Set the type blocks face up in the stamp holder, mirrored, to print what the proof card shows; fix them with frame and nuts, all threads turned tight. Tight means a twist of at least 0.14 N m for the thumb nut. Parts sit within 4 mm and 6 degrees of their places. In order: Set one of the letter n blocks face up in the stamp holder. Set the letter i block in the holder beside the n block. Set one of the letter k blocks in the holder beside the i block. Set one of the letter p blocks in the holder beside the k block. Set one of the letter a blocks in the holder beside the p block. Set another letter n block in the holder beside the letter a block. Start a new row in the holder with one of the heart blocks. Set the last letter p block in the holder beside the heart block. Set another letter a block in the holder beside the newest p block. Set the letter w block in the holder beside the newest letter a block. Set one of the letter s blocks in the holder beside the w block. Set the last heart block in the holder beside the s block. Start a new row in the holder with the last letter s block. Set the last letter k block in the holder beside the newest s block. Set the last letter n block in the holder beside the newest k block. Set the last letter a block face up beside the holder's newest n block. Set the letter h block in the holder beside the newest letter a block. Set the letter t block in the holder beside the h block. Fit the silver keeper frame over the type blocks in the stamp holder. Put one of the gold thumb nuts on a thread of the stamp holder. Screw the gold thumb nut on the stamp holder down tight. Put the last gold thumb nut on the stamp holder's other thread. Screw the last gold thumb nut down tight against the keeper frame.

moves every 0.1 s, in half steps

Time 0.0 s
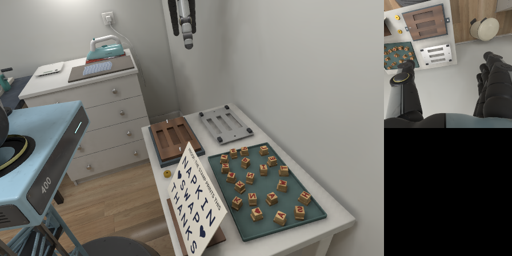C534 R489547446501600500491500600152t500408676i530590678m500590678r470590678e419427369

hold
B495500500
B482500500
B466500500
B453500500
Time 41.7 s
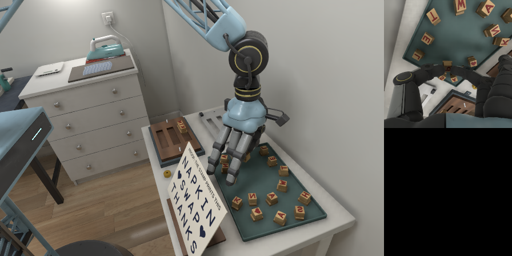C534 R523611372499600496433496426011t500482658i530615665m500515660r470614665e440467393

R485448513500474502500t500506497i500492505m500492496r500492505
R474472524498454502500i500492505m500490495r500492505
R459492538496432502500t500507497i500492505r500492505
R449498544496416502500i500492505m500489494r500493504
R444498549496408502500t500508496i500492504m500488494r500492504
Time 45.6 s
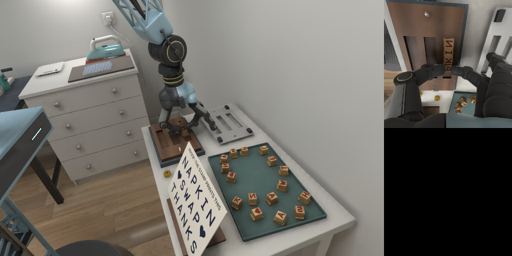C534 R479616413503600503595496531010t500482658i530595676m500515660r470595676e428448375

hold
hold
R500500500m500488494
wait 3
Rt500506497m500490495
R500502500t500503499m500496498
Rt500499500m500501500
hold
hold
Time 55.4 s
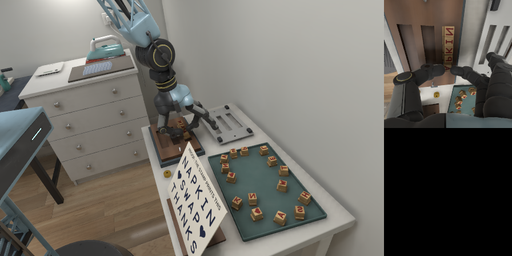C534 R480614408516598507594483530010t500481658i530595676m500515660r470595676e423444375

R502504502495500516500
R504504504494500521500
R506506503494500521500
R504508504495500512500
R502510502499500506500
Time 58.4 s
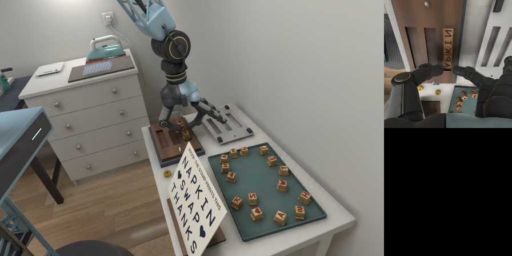C534 R480611408502600502596498530019t500478658i530624657m500520660r470624657e427445371

R523472462500530500500i500501500
R537486439500550500500
R551500414498568500500
R562502399498580500500
R565500392498586500500
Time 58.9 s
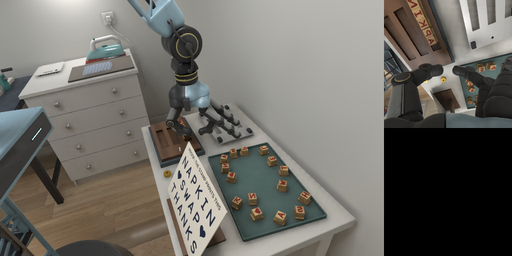C534 R489608394502600501600498490019t500478658i530625657m500520660r470624657e427444368

R567500390498588498500
R567500390498588498500
R567500390498588498500
R569500388498588500500
R567502390498586500500
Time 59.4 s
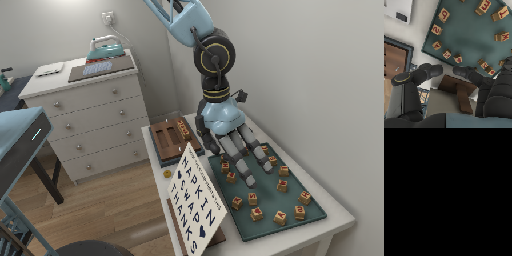C534 R508607363502600498557497418019t500478658i530625657m500520660r470624657e434448365

R564504396498582500500
R556506405496576500500
R544516426496558500500
R530526453498538498500
R514528477500518498500
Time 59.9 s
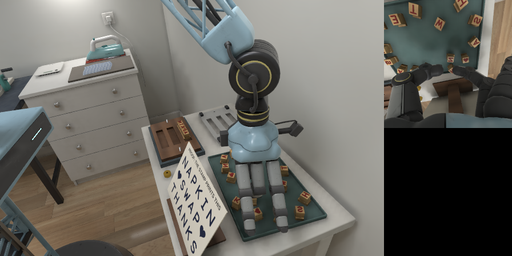C534 R520610342500600496501496400019t500478658i530625657m500520660r470624657e444457364

R505522492
R500512500
hold
hold
hold
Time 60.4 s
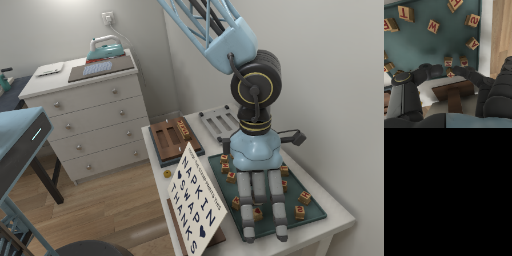C534 R521614341500600496499496400019t500478658i530625657m500520660r470624657e446459364

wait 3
R500516496498502500500
R501528494
R502530496
R502518498
R498510500
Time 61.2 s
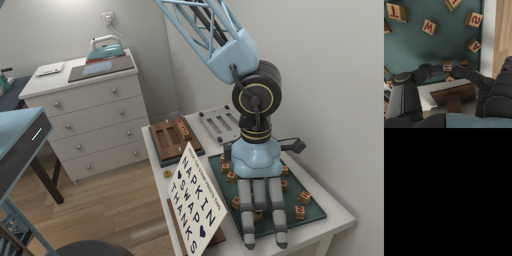C534 R521618340500600495498495400019t500478658i530625657m500520660r470624657e449462365

R498508502t500502500m500498500
R500504500t500505500m500495500
Rm500495500
Rt500504500m500495500
Rt500499500m500499500
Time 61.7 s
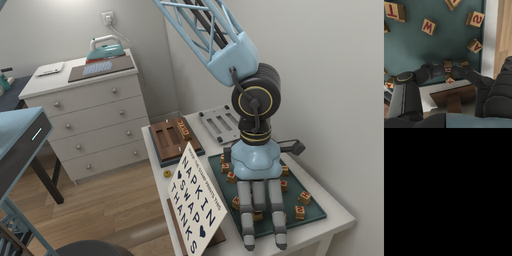C534 R521619340500600495498495400011t500482658i530625657m500516661r470624657e449462365

Rt500501498i500498501m500496497r500498502
R500498500i500496503m500495497r500495504
R498482500t500503499i500494505r500495504
R498462500t500504498i500494505m500495498r500495504
R498440502500498500500i500493506m500494498r500493506
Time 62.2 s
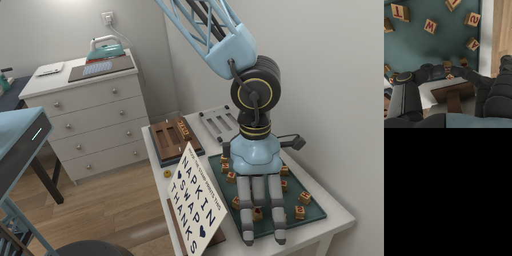C534 R521615340500600495498495400011t500481658i530618662m500515660r470619662e447460365

R495432508500492500500t500505498i500492506m500493497r500492506
R482448528498474498500i500492506m500492496
R468472551496456498500t500506497i500494504m500491496r500497502
R450492578494434497500i500494504m500490495r500495503
R440498595496418496500t500507496i500495503r500494504
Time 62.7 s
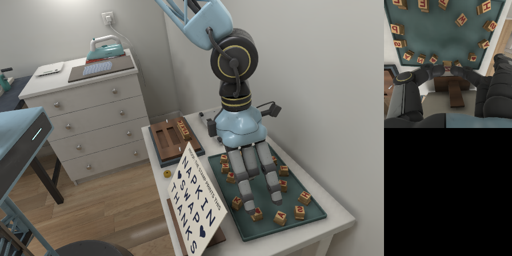C534 R513606352505600493534492406010t500481658i530608670m500515660r470609669e436451366

R432498604496408494500t500508496i500494503m500489494r500493504
R432498606498408494500i500495503m500488494r500494504
R430500606498408494500i500494503r500495503
R430500604500408494500i500494503r500495503
R432498604501408494500r500498501
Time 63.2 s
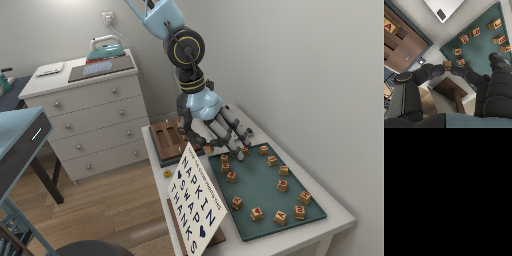C534 R498606377513599497588487455010t500481658i530600674m500515660r470602674e424442368

R434498602503410494500i500495502m500489494r500498501
R438500597503414494500
R445502587503424494500t500507496i500497501r500498500
R459510564504444498500
R475518540504464500500r500498501
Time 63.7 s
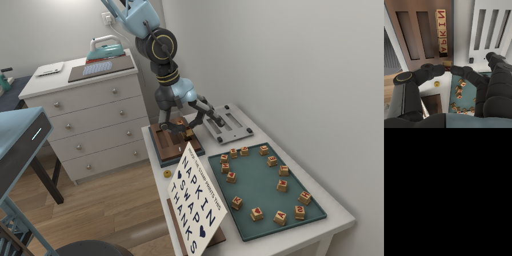C534 R483606400517598509596482523010t500481658i530595676m500515660r470598675e420439365

R489520517504484502500r500496502
R496514504
R500506500
hold
R502500498500500500500
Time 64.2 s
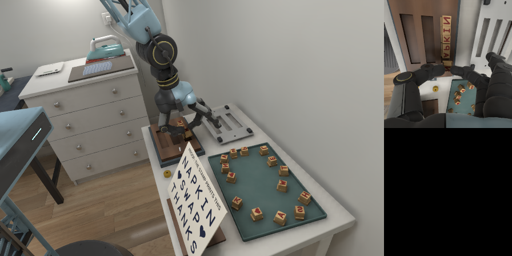C534 R482609403515598512594482530010t500481658i530595676m500515660r470595676e423441364

R500500498
hold
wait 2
R498502500502500498500
R496506502504502498500
R496512502
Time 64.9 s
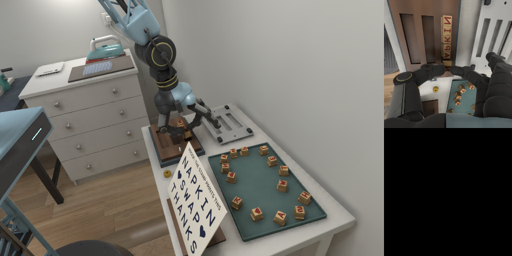C534 R481610403516598513594481529010t500481658i530595676m500515660r470595677e424441364

R498518502
R498516504
R499512506
R498510504
R500510502
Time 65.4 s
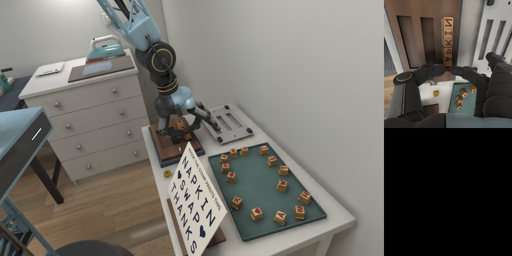C534 R481613404516598513594481529010t500481658i530595676m500515660r470595677e426443365

R498508498
R496502498
R496502498493498507500
R502504502487498513500
R504508506483500517500
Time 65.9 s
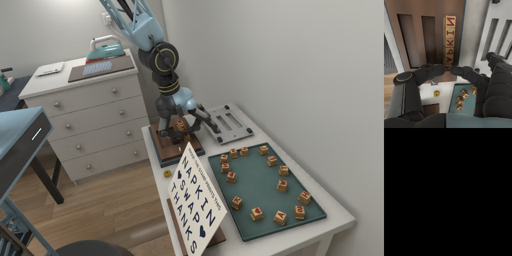C534 R481614404514599510594484530010t500481658i530595676m500515660r470595677e427444368

R504508504483500517500
R502508502489500511500
R502508500496500504500
R500506498
Rm500488494
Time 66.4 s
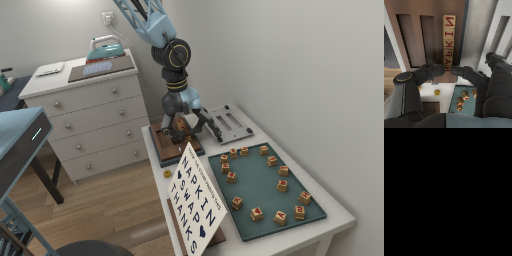C534 R481616404504600502595496531011t500482658i530595676m500515660r470595677e429447372

hold
Rm500487494
R500500500
hold
hold
hold
R500500500
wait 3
Rm500488493
R500502500t500504498m500494497
R500504498t500499500m500499500
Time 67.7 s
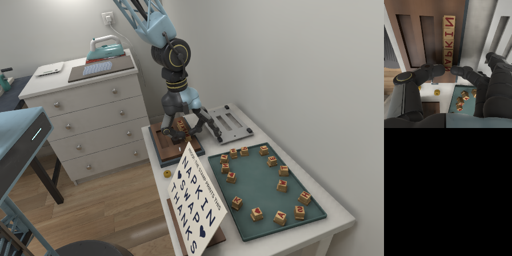C534 R481616404504600502595496531010t500482658i530595676m500515661r470595677e429447372

Rm500501500
hold
Rt500498500m500502500
Rt500498500m500502500
R500502500t500496500m500504500
hold
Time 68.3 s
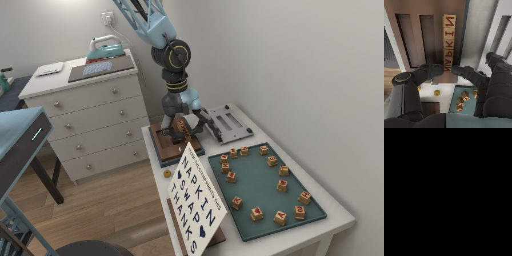C534 R481617404504600502595496531016t500479658i530595676m500518661r470595677e430447372

Rt500499500i500509496r500509496
Ri500519490r500517491
Ri500520488r500522486
Ri500516489m500499499r500519487
R498498500i500512490r500513490
